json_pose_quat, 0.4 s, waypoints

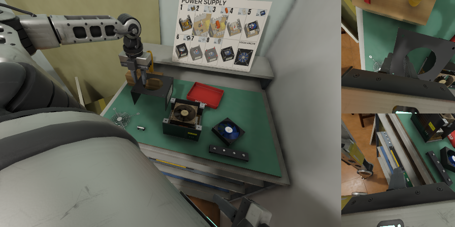R 231 -13 29, 17 76 -63, 86 20 47, 0. L 352 486 139, 0 0 -100, 49 -87 -1, 31. Base. Head 44 51. Camera 95 53 506, 45 44 -78, 69 -72 0
{"right": {"position": [0.231, -0.013, 0.029], "rotation": [0.150, -0.487, -0.760, -0.403], "gripper": 0.000}, "left": {"position": [0.352, 0.486, 0.139], "rotation": [0.003, -0.967, -0.254, 0.002], "gripper": 0.031}, "base": [0.000, 0.000, 0.000], "head": [0.766, 0.889]}

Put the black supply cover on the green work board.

{"left": {"position": [0.352, 0.486, 0.117], "rotation": [0.000, -0.967, -0.253, 0.000], "gripper": 0.020}, "head": [0.764, 0.888]}
